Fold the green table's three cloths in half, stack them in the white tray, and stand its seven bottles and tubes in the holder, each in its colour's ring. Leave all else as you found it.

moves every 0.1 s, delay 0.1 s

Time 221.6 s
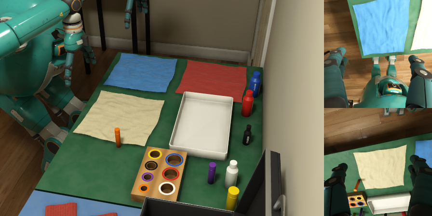C538 R430667518501600500535500594126t500425646i512574647m488574647e376622466 L472652590501600500465500406126t500575645i512426647m488426647e475607663

hold
B501498501
B505493505
B511486510
B516479514
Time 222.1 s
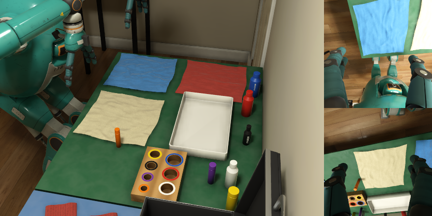C538 R431667517501600500534500594126t500425646i512574647m488574647e377622465 L472652590501600499466500406126t500575645i512426647m488426647e475607662

B520473518
B523469521
B525467522
B525467522
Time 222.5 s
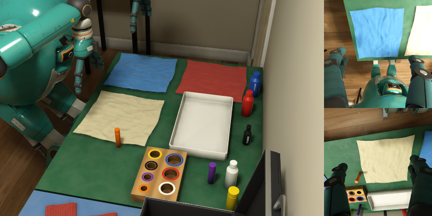C538 R440667506501600500529500596126t500425646i512574647m488574647e389622453 L477652581501600500471500404126t500575645i512426647m488426647e476607655

B524468522
B522470520
B519474517
B515479514
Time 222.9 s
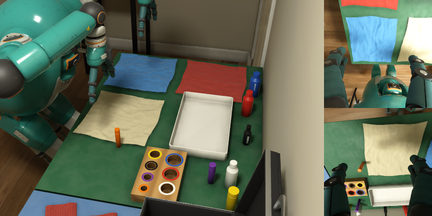C538 R451668495501600500523500597126t500425646i512574647m488574647e403622438 L484652572501600500477500403126t500575645i512426647m488426647e477607646

B511486510
B505494505
hold
hold
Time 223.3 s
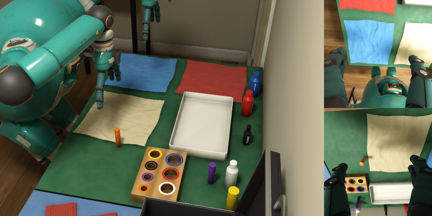C538 R456668491501600500521499598126t500425646i512574647m488574647e411622432 L487652569501600500480500402126t500575645i512426647m488426647e478607641

hold
hold
hold
hold
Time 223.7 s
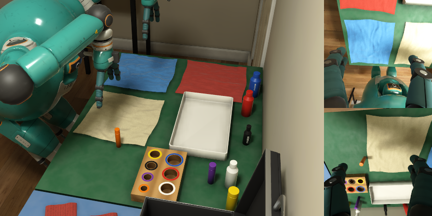C538 R455668491501600500521500598126t500425646i512574647m488574647e411622432 L486652569501600500480500402126t500575645i512426647m488426647e478607642

R503500509500496500500t500501500i500499500m500499500 L499500505500496500500t500498500i500502500m500502500
R506500517500491500500t500510500i500490500m500490500 L499501509500491500500t500490500i500510500m500510500
R509501522500489500500t500512500i500488500m500488500 L499502511500489500500t500488500i500512500m500512500
R509501523500488500500t500511500i500489500m500489500 L499502512500488500500t500489500i500511500m500511500
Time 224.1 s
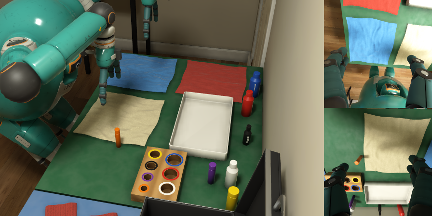C538 R457667496501600500512500599121t500430646i512568647m488568647e415622433 L486652572501600500488500401120t500570646i512432647m488432647e478607644

R509501524500487500500t500508499i500490499m500490499 L499503513500487500500t500492500i500511500m500511500
R509502526500486500500t500507500i500489500m500489500 L498505513500486500500t500493500i500511500m500511500
R510503527500485500500t500506500i500489500m500489500 L498507514500485500500t500494500i500511500m500511500
R510503528500484500500t500506500i500488500m500488500e527496519 L499507514500484500500t500494500i500511500m500511500
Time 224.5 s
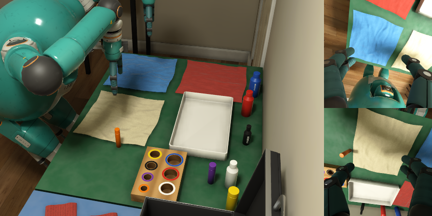C538 R461668507500600500493500600096t500441646i512555647m488555647e426621439 L485654577501600500508500400096t500558646i512446647m488446647e476607649

R509504529500484500500t500507500i500489500m500489500 L499508514500484500500t500494500i500511500m500511500
R509504529500484500500t500507500i500489500m500489500 L498510515501484500500t500493500i500511500m500511500
R509505529500483500500t500508500i500488500m500488500 L498512515501483501500t500492500i500511500m500511500e493502514
R509506528500482500500t500509500i500490500m500490500 L499513514500482501500t500491500i500511500m500511500
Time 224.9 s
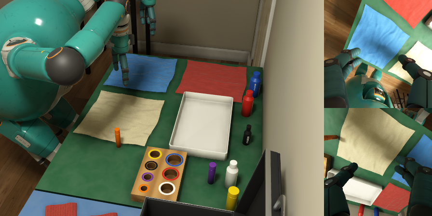C538 R465670520500600500469500595076t500449646i512542647m488542647e438620448 L484658584501600500531500405076t500551646i512458647m488458647e473609655

R508507528500482500500t500509500i500495500m500495500 L498514514500482500500t500491500i500505500m500505500
R508507528500483500500t500509500i500496500m500496500 L498515514500482500500t500491500i500505500m500505500
R508508528500482500500t500509500e520501525 L499516514500482500500t500491500
R508509527500482500500t500502499i500496499m500496499 L499516514500482500500t500499499i500504499m500504499
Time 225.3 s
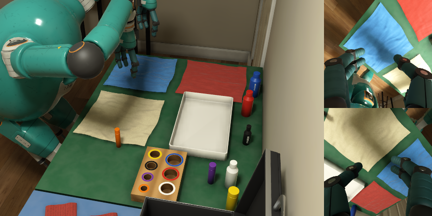C538 R468673532500600500445500583059t500459646i512535647m488535647e449622458 L483664589500600500556500417058t500541646i512466647m488466647e471611661

R507508526500482500500t500509498i500491498m500491498 L499517513500483500500t500492498i500508498m500508498
R506509525500482500500t500502500i500499500m500499500 L499517512500483500500t500498500i500501500m500501500
R506510524500483500500t500508499i500496499m500496499 L499517511500483500500t500491499i500504499m500504499
R505512523501484500500t500500501i500504501m500504501 L499518511500483500500t500499501i500496501m500496501
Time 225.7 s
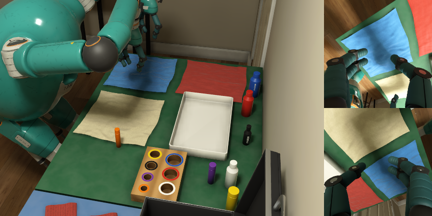C538 R471677543500600499425500566047t500466645i512529646m488529646e456624468 L483672595500600500575500434047t500535645i512470646m488470646e468614667

R504514522501484500500 L499520510501484500500
R504516520500484500500 L499522510500484500500e496506507
R503518519500485500500 L499524509500485500500t500501500e496505507
R502519518500486500500i500501500m500501500 L499524508500485500500
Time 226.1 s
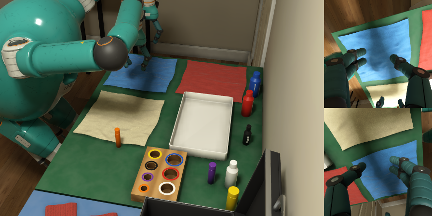C538 R472683552499600500411500546049t500466646i512532647m488532647e462628477 L482681599500600500589500454049t500534646i512468647m488468647e467617671

R501519516500487500500 L499524507500486500500
R501519514500487500500e506509512 L500523507500488500500
R501518513500488499500e505507512 L500522506500489500500
R501515511500490499500 L500519505500490499500
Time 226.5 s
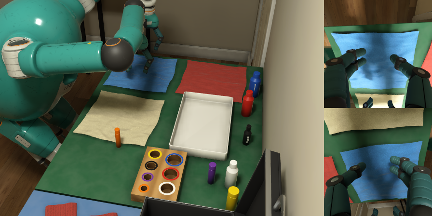C538 R473691559500600500404500528050t500466646i512533647m488533647e465633484 L482691602500600500596500472050t500534646i512467647m488467647e466620673

R501509506501494500500 L499511503500494500500
R500503502 L500503501500498500500
R500500500 L500500500
hold
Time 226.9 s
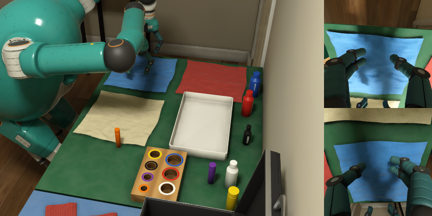C538 R473695562500600500402500520050t500466646i512533647m488533647e466636486 L482695603500600500598500480050t500534646i512467647m488467647e466622674

R500501500
R500504500 L500503500
R500508500 L500507499
R499510501 L500510499
R499512501 L500511500
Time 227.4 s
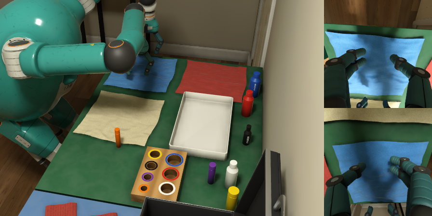C538 R473696562500600500402500520050t500466646i512533647m488533647e467637486 L482696603500600500598500479050t500534646i512467647m488467647e466622674

R499513500499500500500 L500511500
R499513500 L500512500
R499513501 L501512500
R499513501 L501511500
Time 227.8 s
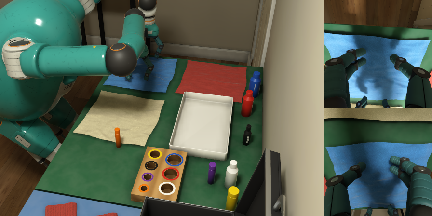C538 R472702562500600499402500520050t500466646i512533647m488533647e467640487 L482701603500600500598500479050t500534646i512467647m488467647e468624673

R500511501 L501510500
R500509501 L500508500
R500505500 L500505500
hold
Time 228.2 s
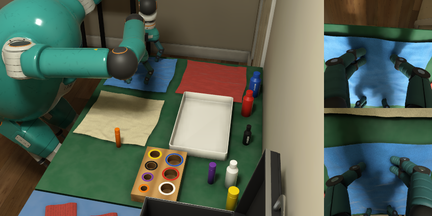C538 R472707562500600500402500520050t500466646i512533647m488533647e468643488 L482705603500600500598500479050t500534646i512467647m488467647e469626672

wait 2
R500502500 L500501500
R500503500 L500502500
hold
Rm500501501 L500502500
hold
Ri500501500
Rt500505500i500496501m500497501 Lt500496500i500504500m500504500
Ri500495500m500496500 Lt500495500i500505500m500505500
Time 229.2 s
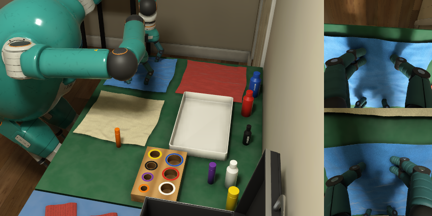C538 R472707562500600500402500520050t500466646i512532646m488532646e468643487 L482706603500600500598500479049t500534646i512468646m488468646e469626672

Rt500505500m500495500 Lt500495500
Rt500504499m500497499 Lt500496499
Rt500512497i500490498m500490498 Lt500488497i500510498m500510498
Rt500519494i500484496m500484497 Lt500481494i500516496m500516496
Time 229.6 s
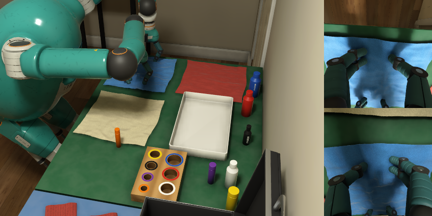C538 R471707562499600500402499520044t500470646i512531647m488531646e468643487 L482706603500600500598500479043t500530645i512469647m488469647e469626672

hold
Rt500493502i500500501m500503502 Lt500491498i500509499m500509499
Rm500508503 Lt500499502m500503501
Ri500509503m500511503 Lt500514505i500491503m500491503
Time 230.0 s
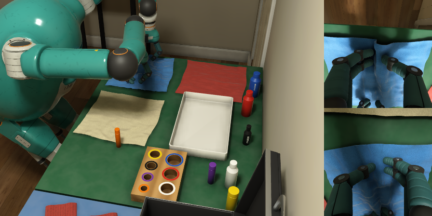C538 R472707562500600500402500520016t500486641i512518644m488519644e468643488 L482706603500600500598500479011t500512640i512484643m488484643e469626672

Ri500506502m500511503 Lt500516505i500489503m500489503
R500500500i500506502m500512503 Lt500513503i500489502m500488502
Rt500497501i500507502m500512503 Lt500509502i500491502m500490502
Ri500506501m500511502 Lt500507500i500492501m500491501
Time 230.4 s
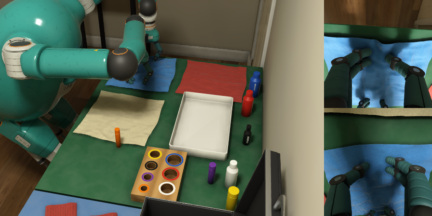C538 R472707562500600500402500521034t500473645i512524646m488524646e468643487 L482706603500600500598500479029t500524645i512478646m488478646e469626672

Ri500505500 Li500493501
Rm500510501 Lt500506500i500493501m500493501
Lt500505501
Rt500501500m500506501
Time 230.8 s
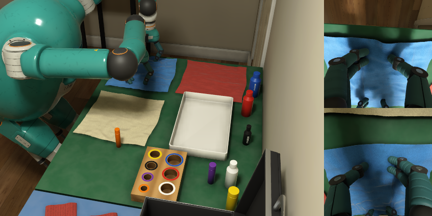C538 R473707562500600500402500521039t500472646i512529647m488527647e468643487 L482706603500600500598500479039t500529645i512473646m488473646e469626672

Rt500506500i500496500m500497501 Lt500500501
Ri500495500m500496500
Ri500495500m500495500 Lt500499501m500496502
Ri500495500m500495500
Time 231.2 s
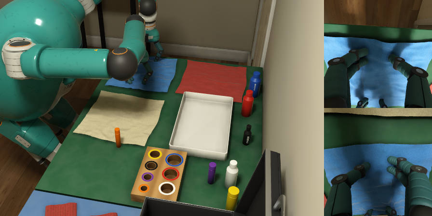C538 R472707562500600500402500520033t500476646i512526647m488526647e468643487 L482706603500600500598500479042t500531646i512472646m488471646e469626672

Rt500505498i500497499m500496499 Lt500498500i500497501
Rt500512496i500491498m500490498
Rt500517494i500488496m500486496 Lt500497499i500500501m500498501
Rt500497501i500499500m500497500
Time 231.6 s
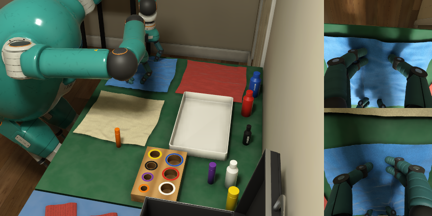C538 R472707562500600500402500520020t500484643i512520646m488522646e468643487 L482706603500600500598500479042t500530646i512470647m488472647e469626672

Rt500491503 Li500501501
hold
Rm500504502 Li500501500
Rt500497501i500501501m500504502 Li500501500m500498500
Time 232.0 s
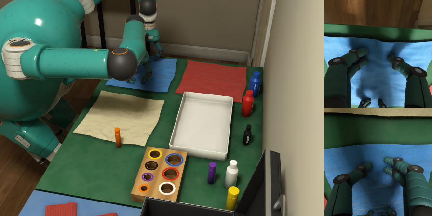C538 R472707562500600500402500520023t500480645i512520646m488519646e468643487 L482706603500600500598500479039t500528645i512471647m488472647e469626672

Li500502500
Rm500504502
Rm500505501
Ri500501500 Li500503500m500499500
Rm500506501
hold
Lt500501500i500504499
Rm500505502
hold
Lm500499500
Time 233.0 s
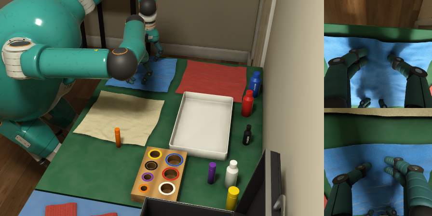C538 R472707562500600500402500520026t500478646i512521646m488520646e468643487 L482706603500600500598500479038t500528645i512473646m488472647e469626672

Rm500506502
Li500502500
hold
hold
Lm500500501
Rm500507502
Li500501501
hold
hold
hold
Li500499500
hold
Rm500508502
hold
hold
hold
Li500499500
Lt500500501
Li500498500m500501500
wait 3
Rm500508501
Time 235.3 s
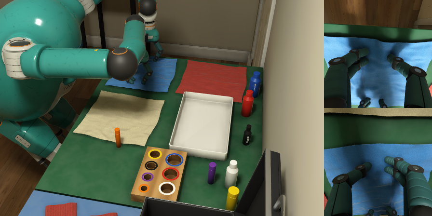C538 R472707562500600500402500521026t500478646i512521646m488521647e468643487 L482706603500600500598500479038t500528646i512473647m488472647e469626672

Lt500500499m500501499
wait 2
Rm500506502
Rm500505502 Lm500501500
Lt500501500
hold
Rm500504502
Lt500500501
hold
Lm500501501
Rm500504501 L500502500500500502500
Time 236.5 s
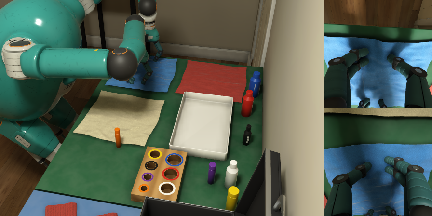C538 R472707562500600500402500520027t500478646i512521646m488522647e468643487 L482706603500600500598500479037t500528645i512473646m488473646e469626672

Lm500500501
hold
Lt500501501i500501500
Rm500503501 Lm500500499
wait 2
Lt500502500
hold
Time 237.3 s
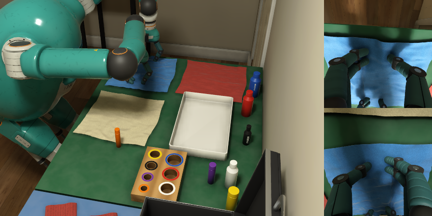C538 R472707562500600500402500520027t500478646i512521646m488522647e468643487 L482706603499600500598501480037t500528645i512473647m488473646e469626672

hold
hold
Rm500502501
L500502500
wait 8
Rm500502501
Lt500502501
hold
hold
Rm500501500
hold
L500501500
hold
hold
Rm500501501 Lt500502500
hold
hold
hold
hold
hold
hold
hold
Rm500501501
hold
hold
hold
hold
Lt500501501
hold
L501500500
hold
hold
L500501500
hold
hold
Rm500501500
Lt500502500
hold
hold
hold
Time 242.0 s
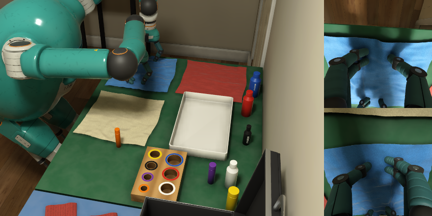C538 R472707562500600500402500520026t500478646i512521646m488521647e468643487 L482706603498600500598502479038t500528645i512473647m488473646e469626672

Lt500501500
Rm500500501
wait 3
L500501500500500499500
hold
hold
Lt500491500i500509500m500509500
hold
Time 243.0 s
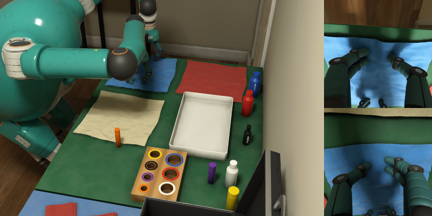C538 R472707562500600500402500520026t500478646i512521646m488521647e468643487 L482706603500600500598500479038t500528645i512473647m488473646e469626672

hold
hold
hold
hold
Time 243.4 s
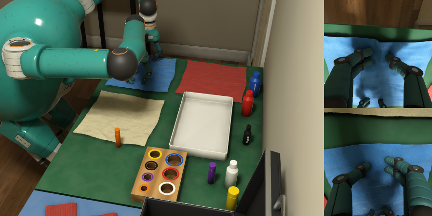C538 R472707562500600500402500520026t500478646i512521646m488521647e468643487 L482706603500600500598500479022t500521646i512482647m488482646e469626672

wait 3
Rm500501500 L500502500500500499500
hold
L499502500500500499500
hold
hold
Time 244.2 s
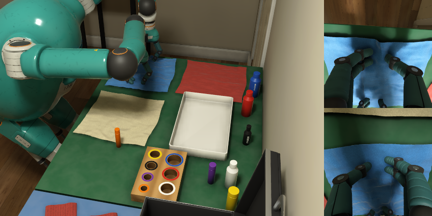C538 R472707562500600500402500520026t500478646i512521646m488521646e468643487 L482706603501600500598499479022t500521646i512482646m488482646e469626672

Lt500493499i500505500m500505500
hold
Lt500493500
Rm500500501 L501502500t500497500
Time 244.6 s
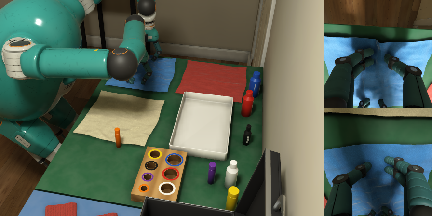C538 R472707562500600500402500520026t500478646i512521646m488521646e468643487 L482706603501600500598499479016t500517645i512484647m488485646e469626673

hold
hold
hold
hold
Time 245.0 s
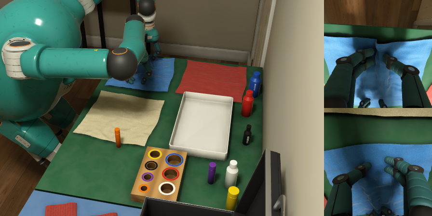C538 R472707562500600500402500520026t500478646i512521646m488521647e468643487 L482706603501600500598499480012t500515645i512484647m488487646e469626672

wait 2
L502501500
hold
L501501500
hold
Rm500501500
Lt500491499i500509499m500510497
Lt500484495i500515494m500515494
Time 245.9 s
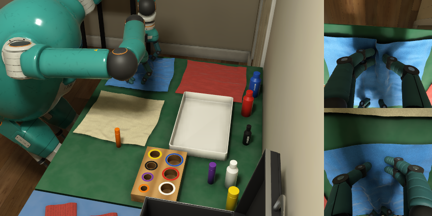C538 R472707562500600500402500520026t500478646i512521646m488521647e468643487 L482706603501600500598499479011t500515645i512485647m488487646e469626673

hold
Li500511494m500508495
Lt500492496i500510495
Li500510495m500507496
